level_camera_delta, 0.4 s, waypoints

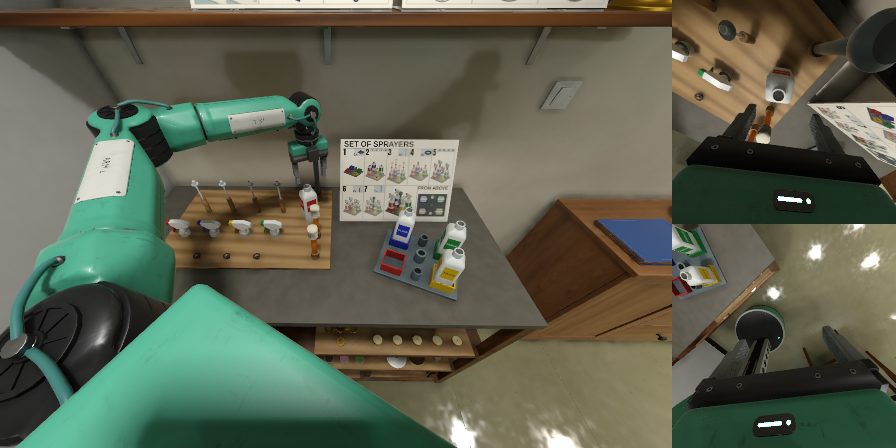R 513 195 88, 0 100 0, 87 0 -49, 110. L -84 422 629, 0 100 0, 89 0 46, 80. Base. Head 29 46. Camera 1488, 0 72 70, 100 0 0

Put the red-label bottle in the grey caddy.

R500500500 L481518507500494500500 B500500500
